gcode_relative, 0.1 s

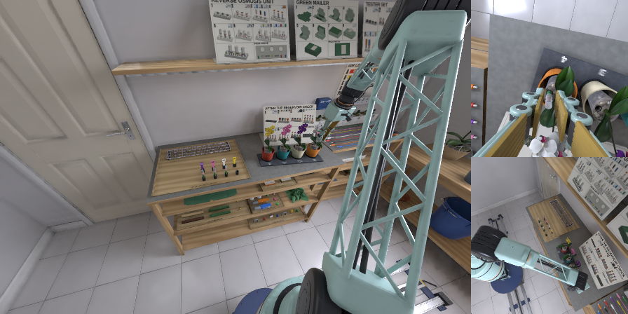R 774 -578 169, 17 1 -98, -6 100 0, 20. Camera 62 190 744, 74 -18 -65, -24 -97 0

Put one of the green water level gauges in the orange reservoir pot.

G91 G1 X-0.5 Y0.2 Z1.0 A0.0 B0.0 C0.0 S22.8
